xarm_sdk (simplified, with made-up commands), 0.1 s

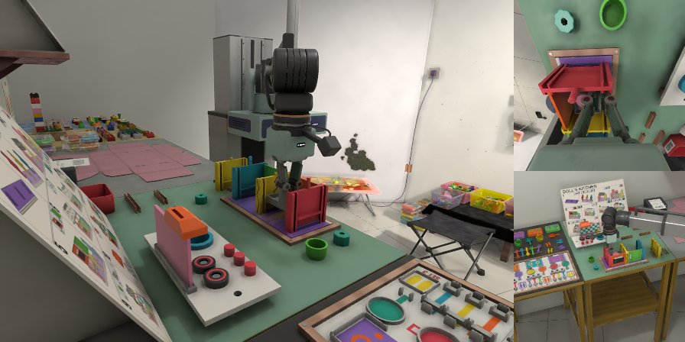R 659 -417 57, 0 0 -100, 1 -100 0, 2. Camera 1064 -766 269, -79 54 -28, 56 83 1
arm.set_servo_cartesian([659.2, -417.2, 57.0, 179.8, 0.1, 0.7])
arm.set_gripper_position(17)

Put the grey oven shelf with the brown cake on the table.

arm.set_servo_cartesian([658.8, -416.9, 61.0, 179.9, 0.0, 0.7])
arm.set_gripper_position(0)
